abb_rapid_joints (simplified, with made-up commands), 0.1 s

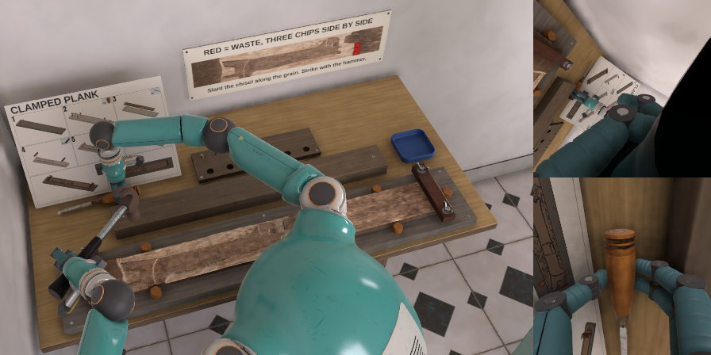R joints 118 42 -81 49 98 -89 -104, 676 -163 -2, -3 1 -100, -72 69 3, 24, tips 0 -22 145, 12 19 146, -12 19 146. L joints 137 108 -61 141 -96 64 78, 474 204 318, 84 -30 -46, 52 20 83, 0, tips 0 4 139, 12 33 61, -12 31 55. Torso joints 335. Base. Camera -195 608 1376, 30 -57 -77, -88 -47 0
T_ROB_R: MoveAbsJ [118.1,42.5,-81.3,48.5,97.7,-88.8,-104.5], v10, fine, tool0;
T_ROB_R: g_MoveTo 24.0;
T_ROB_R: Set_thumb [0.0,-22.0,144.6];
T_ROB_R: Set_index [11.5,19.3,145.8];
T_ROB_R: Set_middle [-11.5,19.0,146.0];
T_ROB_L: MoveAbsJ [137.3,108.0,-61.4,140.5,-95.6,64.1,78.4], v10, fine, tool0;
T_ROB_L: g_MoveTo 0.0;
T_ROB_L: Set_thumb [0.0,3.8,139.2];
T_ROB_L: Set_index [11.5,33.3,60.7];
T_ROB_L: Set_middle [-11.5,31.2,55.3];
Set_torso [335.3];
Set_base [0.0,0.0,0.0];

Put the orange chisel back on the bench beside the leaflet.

T_ROB_R: MoveAbsJ [118.0,42.6,-81.2,48.7,97.6,-88.6,-104.4], v10, fine, tool0;
T_ROB_R: g_MoveTo 9.3;
T_ROB_R: Set_thumb [0.0,5.4,132.5];
T_ROB_R: Set_index [11.5,-3.7,135.8];
T_ROB_R: Set_middle [-11.5,-3.0,137.0];
T_ROB_L: MoveAbsJ [137.3,108.2,-61.4,140.2,-94.7,63.6,78.7], v30, fine, tool0;
T_ROB_L: Set_thumb [0.0,-1.5,137.4];
T_ROB_L: Set_index [11.5,8.3,23.8];
T_ROB_L: Set_middle [-10.5,-10.8,20.3];
